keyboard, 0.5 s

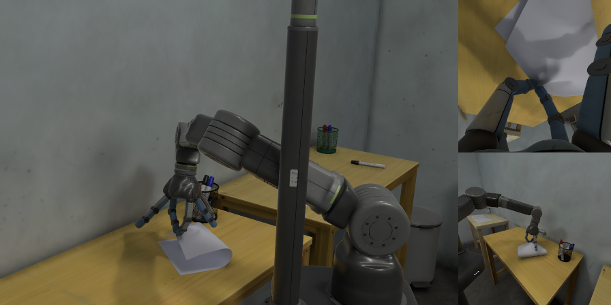R -121 605 1350, -11 97 -20, 57 -10 -82, 0, tips 0 -4 144, 115 0 129, 0 11 146, -115 0 129. Camera 1433, 1 28 96, 100 -3 0

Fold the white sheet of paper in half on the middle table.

> a8 f27 s4 i2 l5
